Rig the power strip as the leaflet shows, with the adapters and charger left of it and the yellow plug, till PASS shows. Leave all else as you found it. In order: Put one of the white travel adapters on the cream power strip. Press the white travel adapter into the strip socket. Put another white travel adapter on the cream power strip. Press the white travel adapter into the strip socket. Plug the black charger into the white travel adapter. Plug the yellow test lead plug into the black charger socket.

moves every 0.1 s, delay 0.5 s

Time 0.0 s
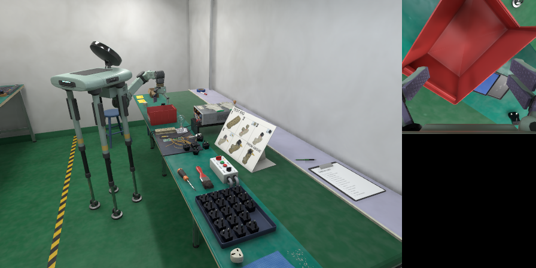C526 R410664755500600500410500544120e359622827

hold
R496499507500497500500
R490498517500491500460
R482497531500482500460
R475495544500472500460
R471494550500465500460
R469495553500460500467
R471496550500458501500
R473496546500458501500
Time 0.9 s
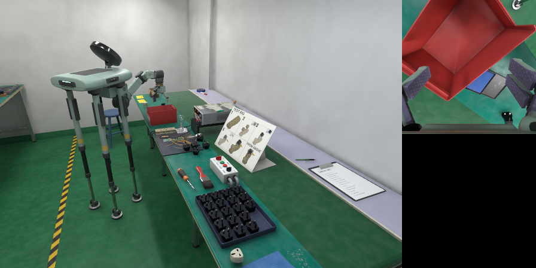C526 R406663762500600500405500531111e350622830

R474496545501458501500
R474497545501457501500
R476498542500458501500
R476499543500457500500
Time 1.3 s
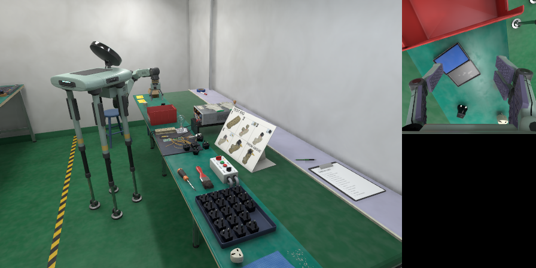C526 R394661784501600499403501476075e322622835

R476499542501458500500
R476499541501459501500e469502488
R476500542500458501500e473505490
R475502544500458500500e474501486
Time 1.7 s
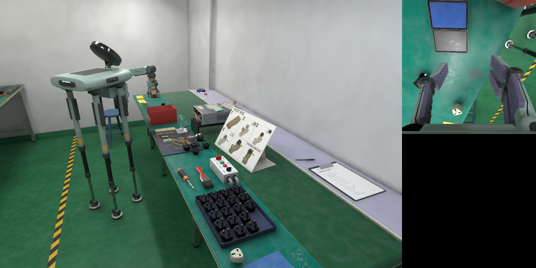C526 R383660802500600499436500423069e300620831

R475503544501458500500
R473504546501457501500e479495484
R472506548501458501500e483508494
R472509550501459500500e486511497
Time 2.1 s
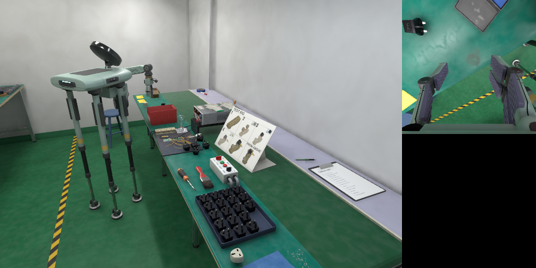C526 R373660821500600499494499400069e285621825

R474513545500464500500
R478516538501472500500
R485523527501478500500
R494529512501484500500
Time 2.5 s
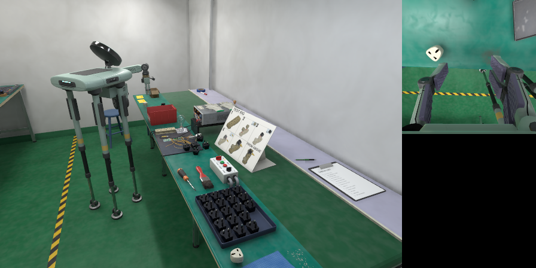C526 R361661840500600500554500416069e276621820

R499530503501490500500
R501524500501496501500
R501515500
hold
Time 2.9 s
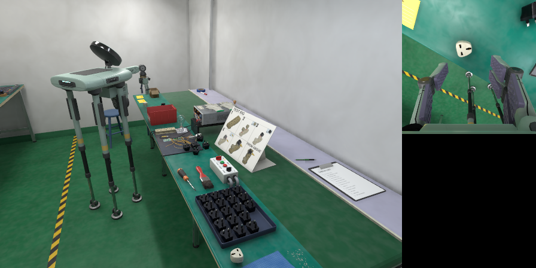C526 R352668856500600499585499448069e271624818

hold
R500500499
hold
R500503500500500499486
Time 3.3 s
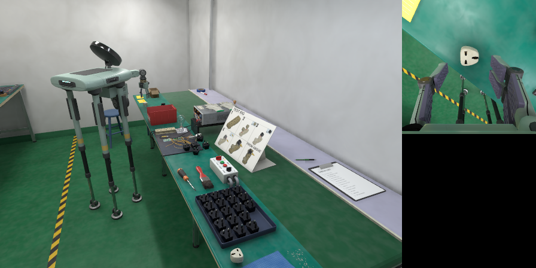C526 R351679857499600500590501456069e270626819

R500512499
R500522499499501500500
R500529499
R500530500
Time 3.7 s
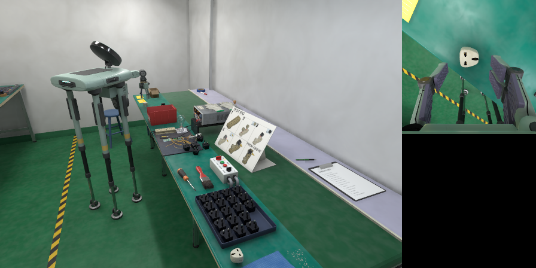C526 R351679857500600500590501456069e270626819

R500523500
R500515500
R500507500
hold
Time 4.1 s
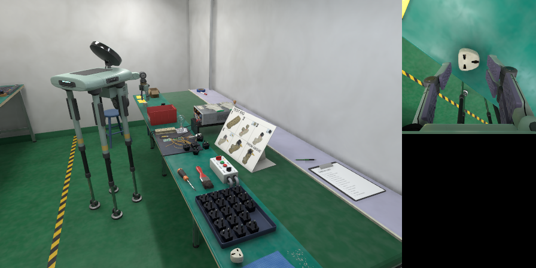C526 R351687857500600499590500455055e269630820

hold
R500499500500500500460
R500499500500500500460
R500500500500500500460
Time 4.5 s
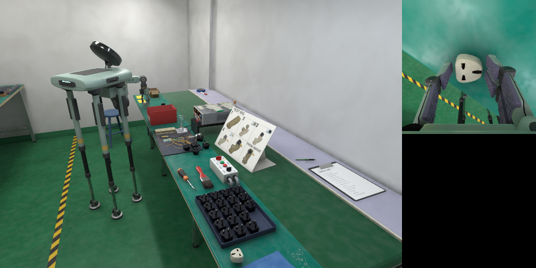C526 R351695857500600499589500455056e269633821

R500500500500500500460
R500500500500500500460
R500500500500500500490
R500500500500500500490
R500495500500500500490
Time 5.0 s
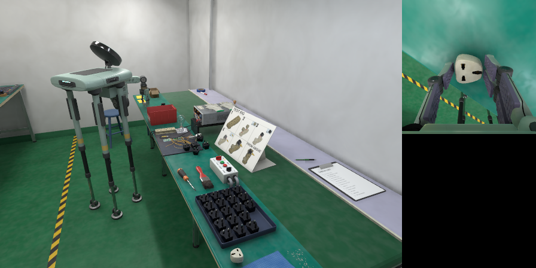C526 R351694857500600500590500455043e269633821

R500487500
R500482500
R500483500
R499486500
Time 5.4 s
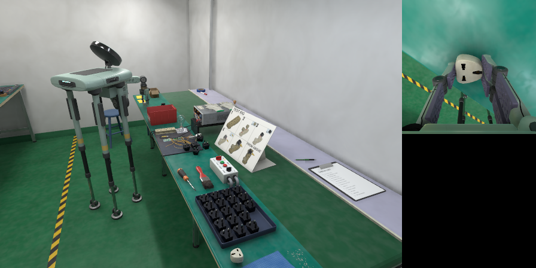C526 R351694857500600499589500455040e269633820

R500487500
R500491500
R500496500
hold
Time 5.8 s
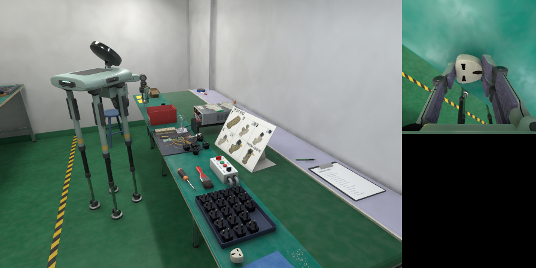C526 R351688857500600500590500455040e269631820

hold
R502489494500504500500
R505478485500510500500
R510471470501517500500
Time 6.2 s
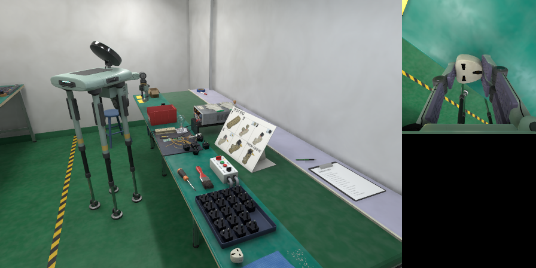C526 R351684857500600500589500455040e269629819

R514472456500523500500
R517474445500529501500
R518477441499533501500
R519480438499536500500
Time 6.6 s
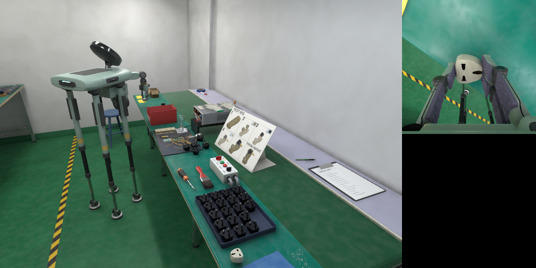C526 R353678853500600500585500447040e269627818

R519482437498539500500
R520484436498541500500
R520485438499542500500
R521486439499543500500
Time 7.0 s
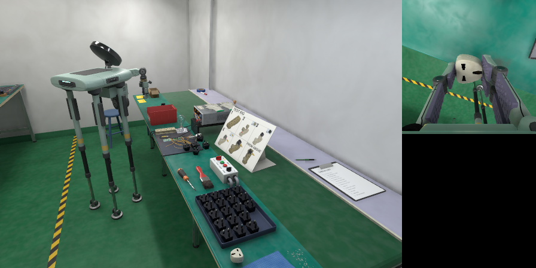C526 R359669832500600501559501419040e271623818

R523487441499543501500
R524489443499544501500
R525490444498544500500
R527491444498544500500
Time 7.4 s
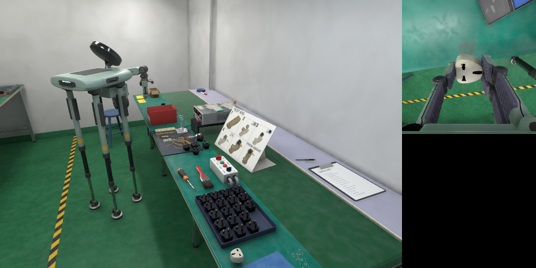C526 R368661803500600501496501400040e281622824

R528492446499542500500
R531493444499543500500
R533493443499543500500
R536494441500544500500
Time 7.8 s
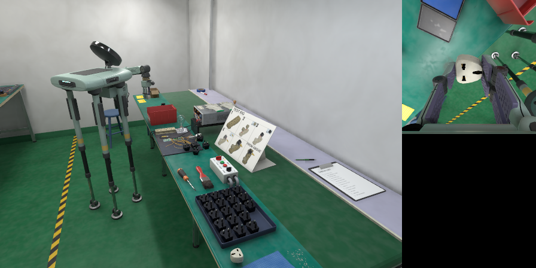C526 R377656781500600501443501418040e306618831

R537495444500542500500
R540496445499541500500
R542498445499541500500
R543500445499540499500e572518455
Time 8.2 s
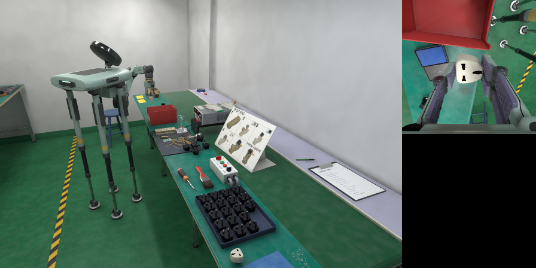C526 R392653755499600501403499475040e338612828

R543501447499537499500e567525452
R545504446499536500500e558522446
R544507446500534500500
R540512451500530499500
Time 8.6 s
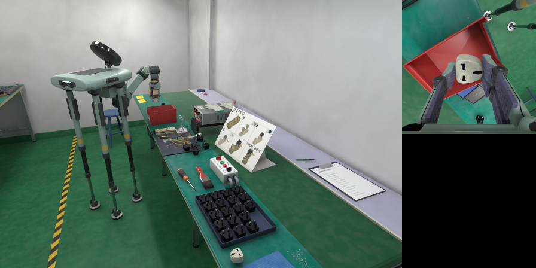C526 R408651732498600502406497535040e370611812

R536517456500527499500e524510455
R526525469499521499500e516511471
R517532480499517499500e512516486
R509540491499515499500
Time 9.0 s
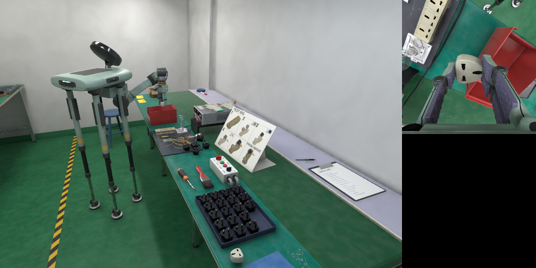C526 R424652712498600502431497573040e394620790

R504542498500512500500
R501534500500507500500
R500523500
R500510500
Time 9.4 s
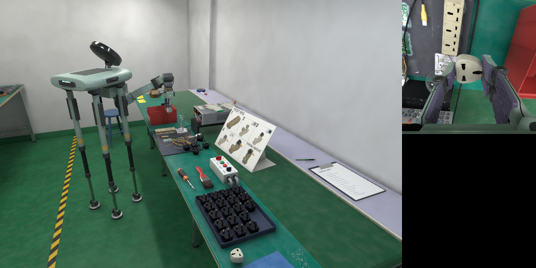C526 R436662698499600503459497591040e402625776

hold
hold
hold
R500504493
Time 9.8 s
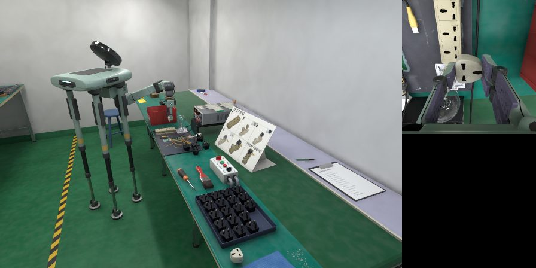C526 R436676697499600503470497595040e405632778

R501509486
R501511485
R501510489
R500511494
R500511498
